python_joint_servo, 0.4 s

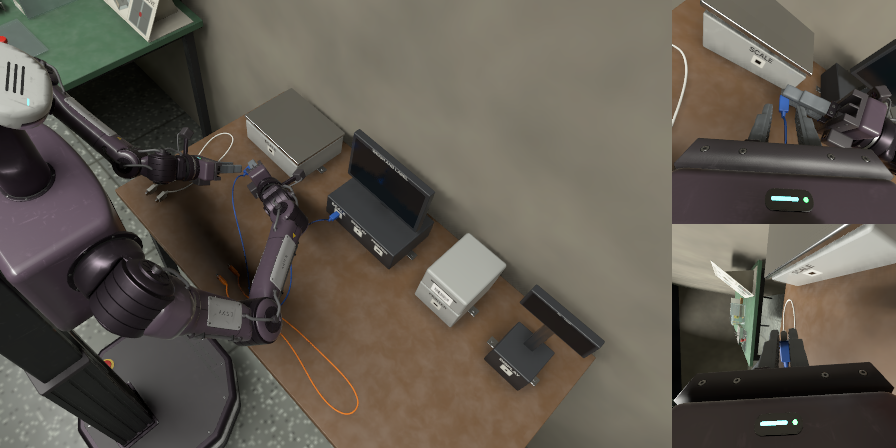R joints 31 17 -49 73 -37 2 -86, 552 115 914, 29 88 -37, 22 -44 -87, 12. L joints 45 58 -99 120 34 -48 -89, 495 134 939, 84 -17 -51, 10 -88 46, 30. Torso joints 805. Base. Camera 37 -641 2069, 41 34 -85, 73 -68 8
right.servo_j([0.549, 0.291, -0.848, 1.274, -0.652, 0.041, -1.493])
right.gripper.move(0.012)
left.servo_j([0.793, 1.009, -1.732, 2.101, 0.595, -0.844, -1.549])
left.gripper.move(0.030)
torso.move(0.805)
base.move(0.000, 0.000, 0.000)

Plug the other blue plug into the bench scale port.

right.servo_j([0.544, 0.289, -0.842, 1.272, -0.646, 0.047, -1.488])
right.gripper.move(0.000)
left.servo_j([0.793, 0.994, -1.728, 2.081, 0.583, -0.846, -1.540])
